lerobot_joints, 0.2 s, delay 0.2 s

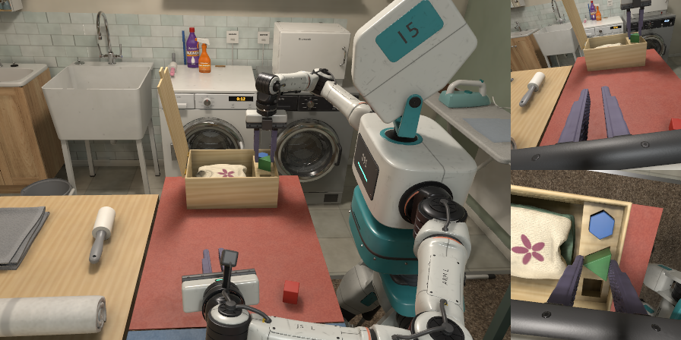R joints 112 64 -94 114 -75 101 -42, 392 -294 138, 0 0 -100, -100 -6 0, 41. L joints 85 71 -82 78 -21 74 -82, 512 268 204, 17 -94 -31, -98 -17 0, 20. Torso joints 316. Base. Camera 446 893 773, -2 -87 -50, -100 0 3
{"right_j1.pos": 112.1, "right_j2.pos": 63.9, "right_j3.pos": -94.2, "right_j4.pos": 114.0, "right_j5.pos": -74.6, "right_j6.pos": 100.5, "right_j7.pos": -42.0, "right_grip.pos": 32, "left_j1.pos": 84.8, "left_j2.pos": 71.1, "left_j3.pos": -82.4, "left_j4.pos": 78.5, "left_j5.pos": -21.5, "left_j6.pos": 74.4, "left_j7.pos": -82.3, "left_grip.pos": 15, "t1.pos": 316.1, "forward.pos": 0.0, "left.pos": 0.0, "turn_left.pos": 0.0}

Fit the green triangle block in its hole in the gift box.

{"right_j1.pos": 111.6, "right_j2.pos": 64.0, "right_j3.pos": -94.3, "right_j4.pos": 114.3, "right_j5.pos": -75.0, "right_j6.pos": 100.1, "right_j7.pos": -42.4, "right_grip.pos": 28, "left_j1.pos": 84.8, "left_j2.pos": 71.1, "left_j3.pos": -82.4, "left_j4.pos": 78.5, "left_j5.pos": -21.5, "left_j6.pos": 74.4, "left_j7.pos": -82.3, "left_grip.pos": 15, "t1.pos": 316.1, "forward.pos": 0.0, "left.pos": 0.0, "turn_left.pos": 0.0}
